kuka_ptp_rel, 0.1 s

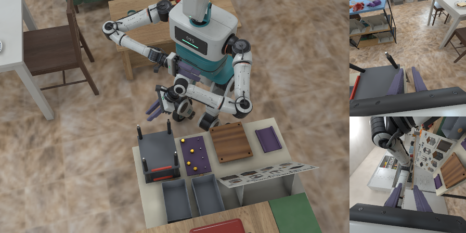R joints 77 40 -92 135 -58 0 44, 268 132 340, -8 100 0, 0 0 -100, 40. L joints 78 37 -70 110 -115 71 32, 545 35 231, 49 -42 -77, -65 -76 0, 29. Torso joints 338. Base. Camera 1210 762 1819, -40 -33 -85, -61 79 -3

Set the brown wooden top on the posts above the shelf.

R: PTP_REL {A1 0.26, A2 0.09, A3 -0.25, A4 0.25, A5 0.00, A6 -0.26, A7 0.00}
L: PTP_REL {A1 0.03, A2 0.18, A3 0.04, A4 0.41, A5 -0.05, A6 0.13, A7 0.21}
SET_base({forward 9.0, left -0.5, turn_left -0.87})
